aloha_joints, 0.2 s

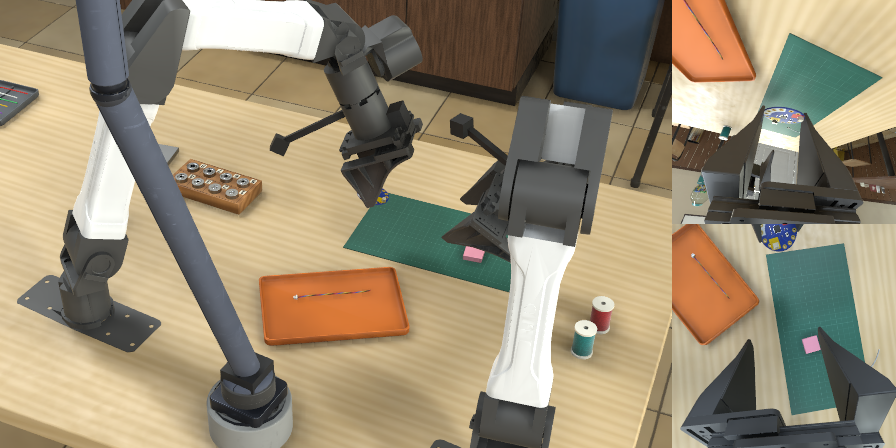R joints 14 11 110 47 57 97, 376 -90 102, 4 57 -82, 98 13 14, 75. L joints 36 19 87 54 73 -34, 374 42 98, 9 -42 -90, 96 29 -4, 43. Camera -743 -544 1007, 69 40 -61, 50 -87 0
[0.625, 0.338, 1.527, 0.942, 1.279, -0.591, 0.57, 0.236, 0.191, 1.921, 0.821, 0.990, 1.700, 1.00]

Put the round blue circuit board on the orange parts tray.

[0.763, 0.302, 1.611, 0.905, 1.342, -0.514, 0.44, 0.186, 0.200, 1.876, 0.780, 1.003, 1.773, 1.00]
